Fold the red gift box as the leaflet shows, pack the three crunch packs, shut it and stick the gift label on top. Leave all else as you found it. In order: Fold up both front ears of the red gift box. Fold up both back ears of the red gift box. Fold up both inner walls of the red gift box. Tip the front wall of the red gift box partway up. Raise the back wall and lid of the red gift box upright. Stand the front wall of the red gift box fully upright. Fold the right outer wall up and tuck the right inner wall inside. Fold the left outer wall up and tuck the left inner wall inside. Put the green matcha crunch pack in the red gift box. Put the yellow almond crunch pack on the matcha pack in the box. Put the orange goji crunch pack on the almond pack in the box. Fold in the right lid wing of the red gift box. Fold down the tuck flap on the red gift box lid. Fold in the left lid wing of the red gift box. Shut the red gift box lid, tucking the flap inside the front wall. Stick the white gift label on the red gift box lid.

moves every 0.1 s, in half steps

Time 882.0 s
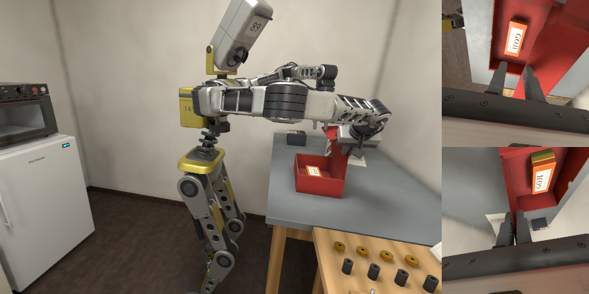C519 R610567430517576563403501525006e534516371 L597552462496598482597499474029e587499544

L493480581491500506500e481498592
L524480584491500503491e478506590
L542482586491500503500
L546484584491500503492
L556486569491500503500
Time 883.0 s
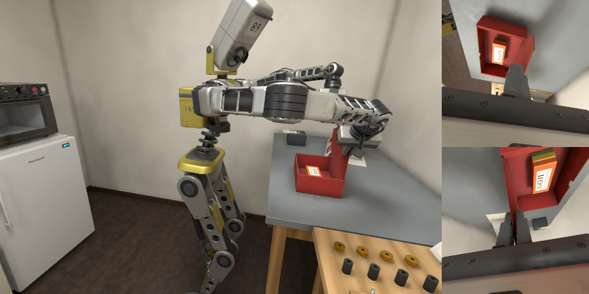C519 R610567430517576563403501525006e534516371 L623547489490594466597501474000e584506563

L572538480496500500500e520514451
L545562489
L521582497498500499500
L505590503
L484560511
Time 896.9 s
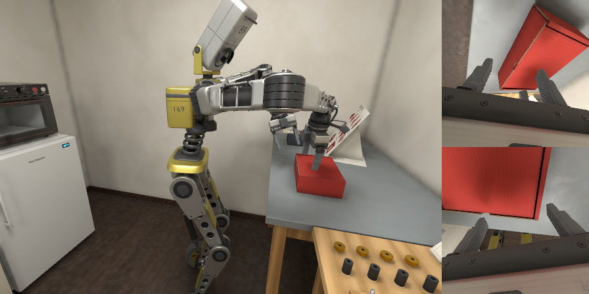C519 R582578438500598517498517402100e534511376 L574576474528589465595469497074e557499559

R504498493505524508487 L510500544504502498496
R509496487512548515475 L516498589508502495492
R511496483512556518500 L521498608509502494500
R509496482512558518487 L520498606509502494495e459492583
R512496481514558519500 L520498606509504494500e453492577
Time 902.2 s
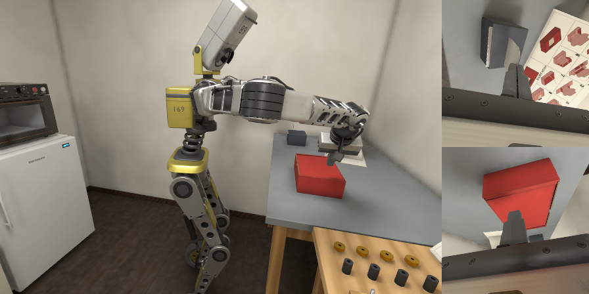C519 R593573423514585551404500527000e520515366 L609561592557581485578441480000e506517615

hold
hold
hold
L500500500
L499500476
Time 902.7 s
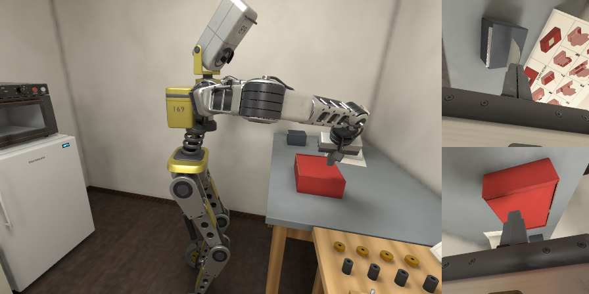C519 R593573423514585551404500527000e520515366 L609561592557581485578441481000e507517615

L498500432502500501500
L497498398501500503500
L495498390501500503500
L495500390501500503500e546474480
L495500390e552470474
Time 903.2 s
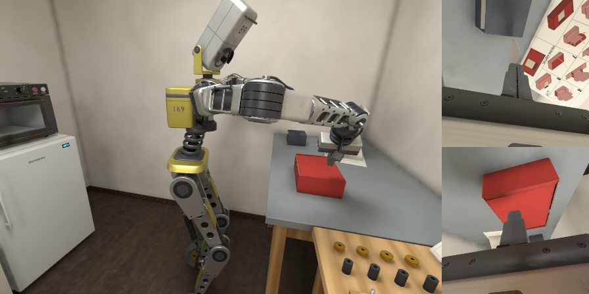C519 R593573423514585551404500527000e520515366 L608561565555582486580443480000e515513612

L495498390501502503500e554472471
L495500390e559472464
L497500391
L497498391499500502500
L495498390
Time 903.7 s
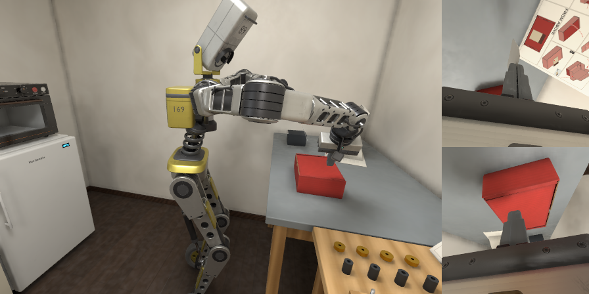C519 R593573423514585551404500527000e520515366 L607560535554583486580444479000e531506601

L494500391501502503500
L495500390500502500500e563478428
L497502391499500497500e559480424
L497502391499500494500e554486420
L497502391497502493500e549492417
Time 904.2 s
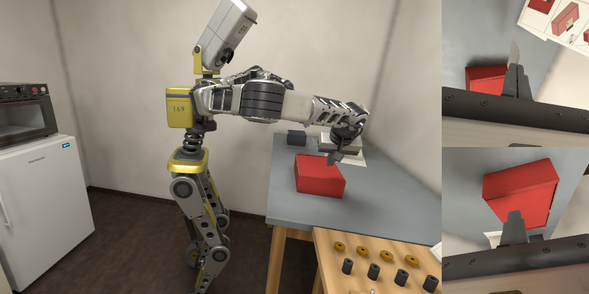C519 R593573423514585551404500527000e520515366 L605561506555582486579443479000e548501582

L497500391497502493500
L497502391
L496502388499500494500
L496502388497500493500
L497500391497502493500
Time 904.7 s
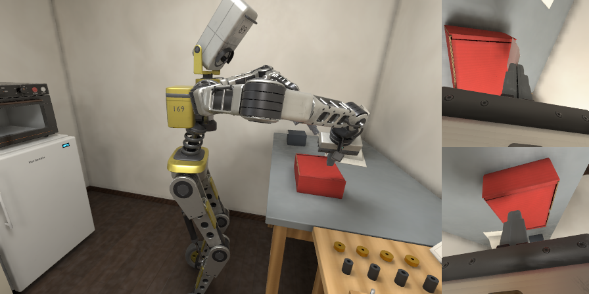C519 R593573423514585551404500527000e520515366 L605561479559579484577439479000e558501556

L497500391499502494500e510504399
L492510405497502491500e505506408
L485526426494500484500
R510502511 L475536460494500484500
R525508528 L463538491498502489500
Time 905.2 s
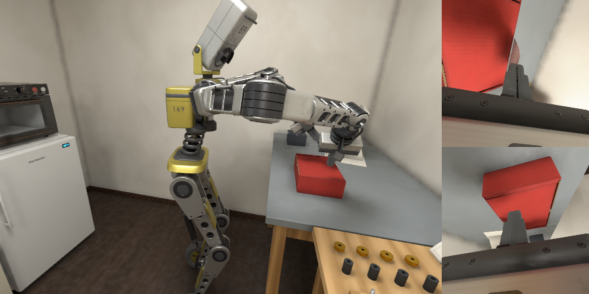C519 R595574424515585551404500527000e521515367 L600567457567572481569430481000e560504536

R535512542 L460536507499502494500
R536514547 L464540512
R536514547 L469540511
R534516548 L474538507
R528518549 L480538506
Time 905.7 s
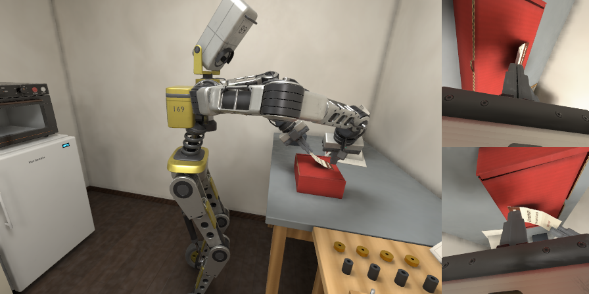C519 R604578437514585551404500527000e533516375 L592577459568571481568429481000e560508536

R525522550 L488534504
R524524551 L491528503
R522524550e536502537 L493524503
R516518539 L494518501
R507508519
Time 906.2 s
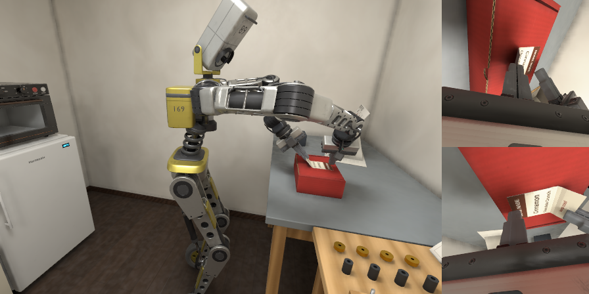C519 R609583449514585551404500526000e542517384 L590584460568571481568429481000e561513535

hold
hold
hold
hold
R505510508
R506520513
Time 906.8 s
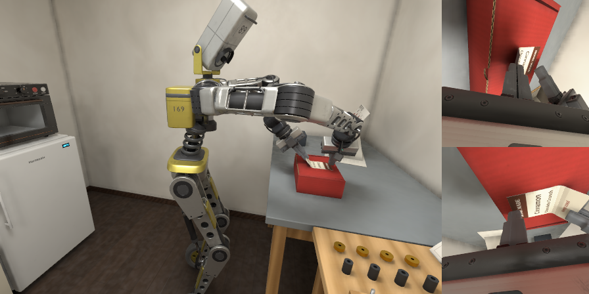C519 R610585450515585551404500527000e543518385 L590583460568571481568429481000e561513535

R505524510
R501522503 L500500500500500500512
L501496498
R498512499 L500494500
L490494505501500503500
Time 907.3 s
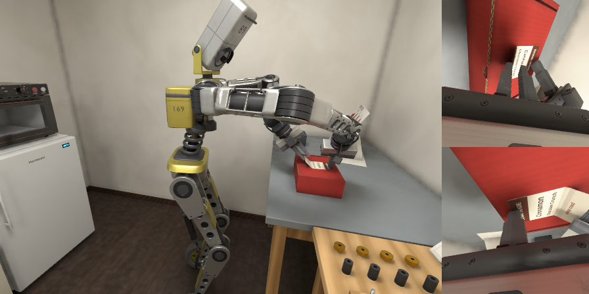C519 R610587451515584552404501527000e544519386 L589582460568571481568429481013e561512535

L473498509501500506500
L456502517503500509500
L447510523504498512503
L452530519502498511500e500502500
L466548512501500506500e500520488
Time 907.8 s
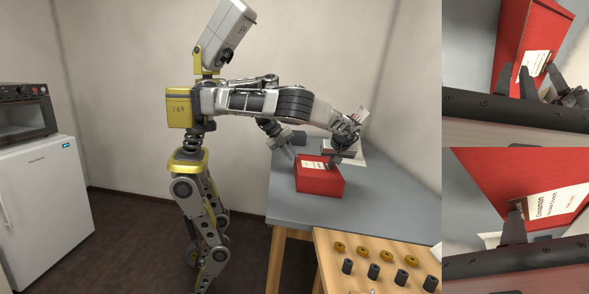C519 R610587451515584552404501527000e544520386 L577586464562576483574436480016e561512536

L486558503
L503558499
L509538497
R496512500 L509516497
R483512504 L506506499
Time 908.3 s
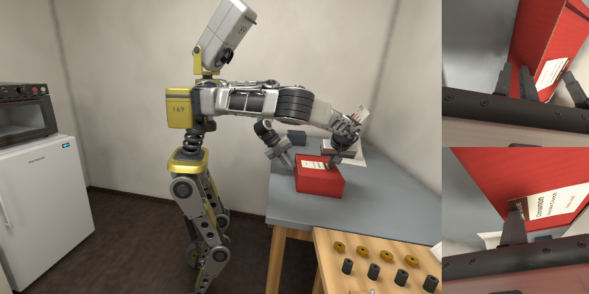C519 R610587451516584551404501527000e544520386 L577596464562576483574436480015e561519534

R466512509
R449514513
R439514518
R433514519e483488482
R433514519e485484486
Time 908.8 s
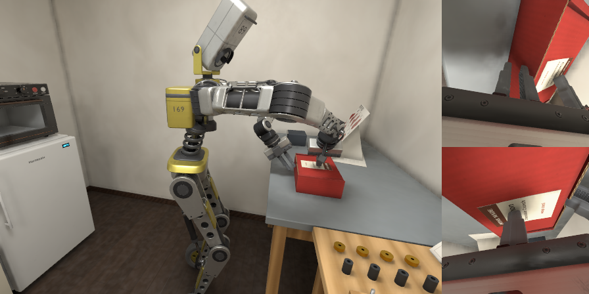C519 R598587454516584551404502527000e539517381 L577596464562577483574436480015e561519534

R436514518 L507500500
R440514516
R445514515
R455514511
R472514506
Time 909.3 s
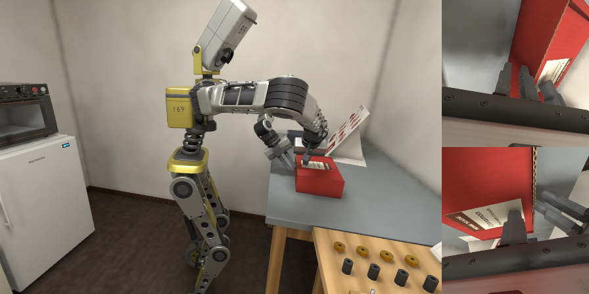C519 R587588457516584551404502527000e536514378 L577596464562577483574436479015e561519534

hold
hold
hold
R488478485 L497466512502500504503
R485444471498496503510 L494432527503500509510
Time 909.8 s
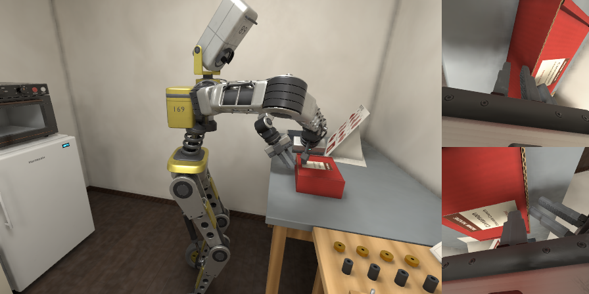C519 R585585455515585551404501527000e534513377 L577592466560578483575438479025e561517535

R483434468491484499508 L507418540504500517500
R476454468483472496507e480474490 L524426548506500523506
R473470471481466497500e485476493 L527434558508502524500
R471476472481466497507e487480494 L517442566508506524500
R471478472482466495500 L497456579510512521500
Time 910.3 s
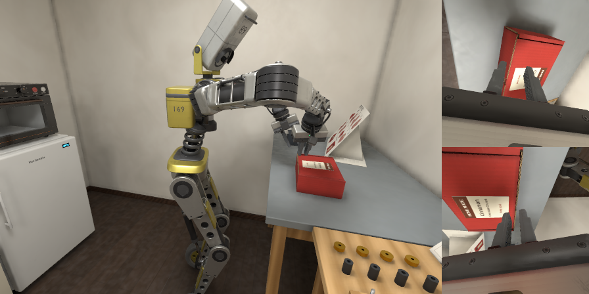C519 R578574447506591541400506500015e528507373 L581574481543589487585455473031e559502554

R469478471482466495505 L482470588510518518503
R469478471481468497500 L473476594510522518500
R471478472479468496505 L469478596511524519500
R471478472480466494500 L469480596512524518500
R472478470482466495505 L471480598512522518503e447494582
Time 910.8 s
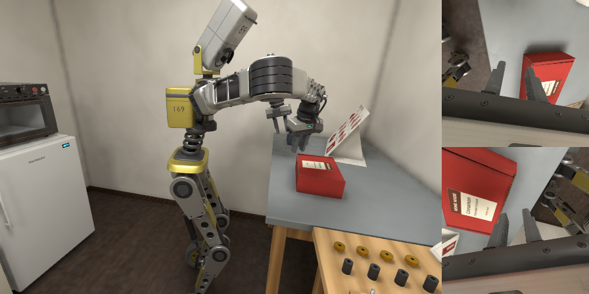C519 R570568439500597525406508468030e525504371 L574567507525596489583473452037e548499580

R472478470481468497500 L469480599511522519500e443498578
R472478470481468497505 L468480601513522520500
R471476472482466495500 L468480601514522519500
R472476470482466495505 L469478599512522518503
R473476468481468497500 L469478599512522518500
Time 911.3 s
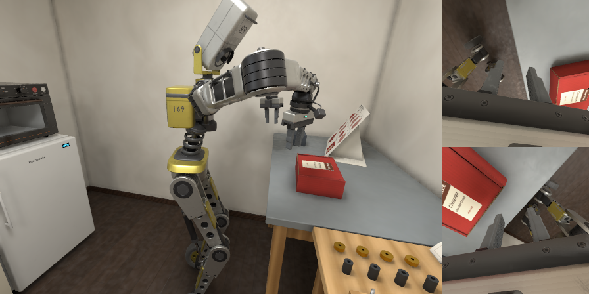C519 R562561431499600507420504440040e520501370 L565561533507600495574491434040e532501599

R475478472481470497500e485484497 L473480594512520518500
R485488483488480497500 L483488560509514513500
L495496523
hold
hold
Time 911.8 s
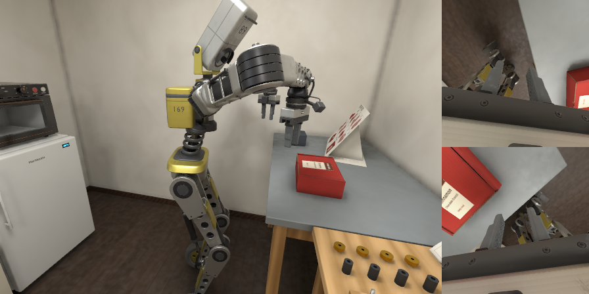C519 R560559428501600500428500431040e518499369 L562559543500600499569499427040e525504605

L499502502
hold
hold
hold
hold
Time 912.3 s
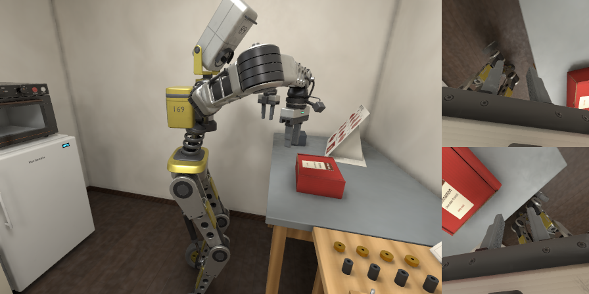C519 R560559428500600500428500431040e518499369 L562559543500600500569500428040e525504605

hold
hold
hold
hold
hold
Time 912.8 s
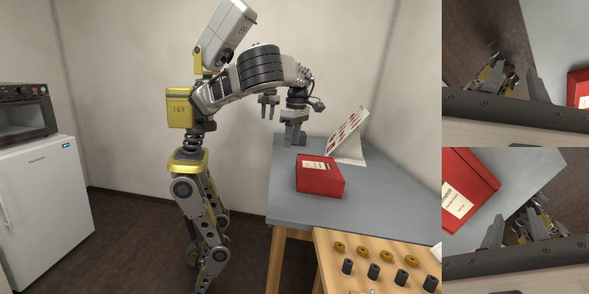C519 R560559428500600500428500431040e518499369 L562559543500600500569500428040e525504605

done
